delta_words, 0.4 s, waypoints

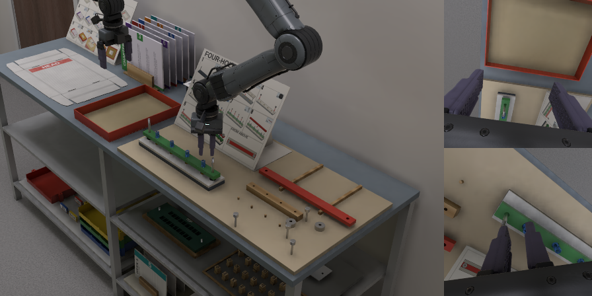R -27 1002 1594, -1 100 0, -100 -1 3, 23. L -357 880 1984, 0 100 0, 74 0 67, 94. Base. Camera 1145, 1 53 85, 100 -2 0

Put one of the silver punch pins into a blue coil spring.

R right 62 down 5 near 148 ccw 9 open 6 L right 0 B500500500
